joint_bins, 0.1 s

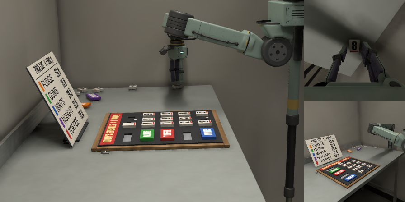R joints 2 107 94 98 73 84 -122, 547 -408 49, 0 0 -100, 39 -92 0, 42. Torso joints 619. Base. Camera 742 1830 485, -3 -97 -23, -100 4 -4

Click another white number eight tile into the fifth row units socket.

128 127 129 128 129 127 128 89 128 128 128 128
